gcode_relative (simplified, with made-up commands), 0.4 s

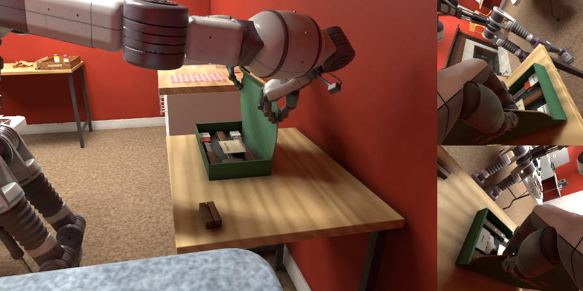R 789 -179 208, 13 48 -87, -97 26 -1, 0, tips 22 50 153, 29 67 154, 6 71 155. L 792 267 210, 11 -49 -86, 97 24 -1, 0, tips 21 -49 153, 30 -66 154, 6 -71 154. Base. Camera 459 -1064 502, 16 91 -38, 98 -17 -1

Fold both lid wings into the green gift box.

T1 G91 G1 X-1.4 Y0.3 Z1.3
T1 M100 (index) 0.4 -1.7 -0.4
T2 G91 G1 X-1.4 Y0.6 Z1.5
